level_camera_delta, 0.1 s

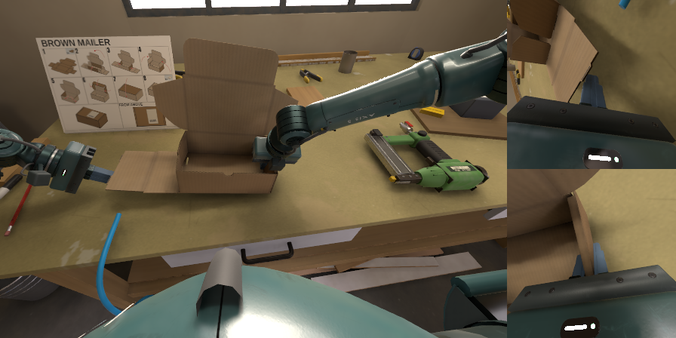R 36 392 398, -19 90 40, 98 16 10, 9. L -345 382 332, 71 68 19, -60 73 -34, 0. Base. Head -7 46. Camera 416, 0 72 70, 100 0 0

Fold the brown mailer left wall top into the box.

R500502501501500501491 L524475508501500501500
